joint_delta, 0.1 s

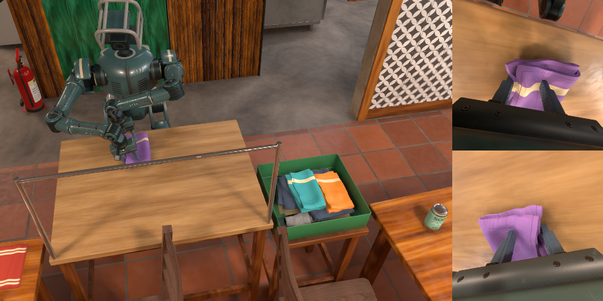R joints 83 24 -81 87 95 -87 -119, 472 -38 821, -12 23 -97, 0 -97 -23, 48. L joints 104 -2 -104 102 97 -89 100, 344 -37 821, 12 24 -96, 0 97 25, 48. Torso joints 255. Base. Camera 1945 79 2242, -70 16 -69, 21 98 1

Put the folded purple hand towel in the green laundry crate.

R490503506502501517494494 L500492492491507484494494 B500500500
